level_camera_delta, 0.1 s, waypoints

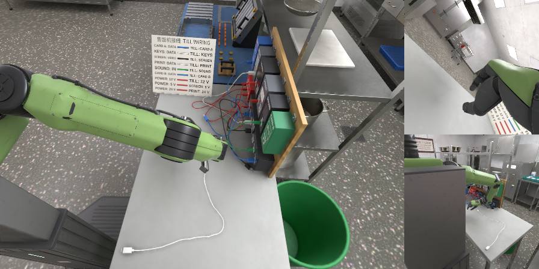R -88 728 508, -30 81 50, -86 -46 22, 17, tips 15 24 125, 15 70 125, 6 43 74, -10 40 66. Base. Camera 1628, 2 79 61, 100 -2 0

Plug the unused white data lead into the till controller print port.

R524498494500501500499t500500500i500499500m500500499r500500500 B500500500
